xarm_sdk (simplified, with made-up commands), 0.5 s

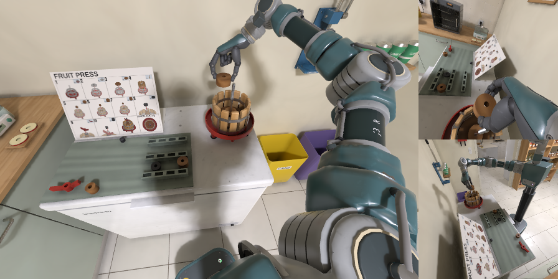R 583 -336 294, -19 20 -96, 71 70 1, 48, tips 15 15 124, 24 78 125, 6 78 125, -10 43 56, -22 42 51. Base. Camera 122 -41 595, 56 -29 -77, -46 -89 0
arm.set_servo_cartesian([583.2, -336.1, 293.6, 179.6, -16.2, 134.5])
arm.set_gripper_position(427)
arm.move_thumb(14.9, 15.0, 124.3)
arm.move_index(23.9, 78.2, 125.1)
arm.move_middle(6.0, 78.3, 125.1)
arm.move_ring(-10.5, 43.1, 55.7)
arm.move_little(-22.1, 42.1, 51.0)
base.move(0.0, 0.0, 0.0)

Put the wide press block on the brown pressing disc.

arm.set_servo_cartesian([576.9, -381.4, 296.5, 180.1, -16.2, 135.4])
arm.set_gripper_position(295)
arm.move_thumb(16.1, 37.0, 120.3)
arm.move_index(22.6, 66.9, 123.5)
arm.move_middle(5.9, 66.8, 122.1)
arm.move_ring(-10.7, 43.5, 55.4)
arm.move_little(-21.4, 41.2, 50.7)
base.move(0.0, 0.1, 0.0)
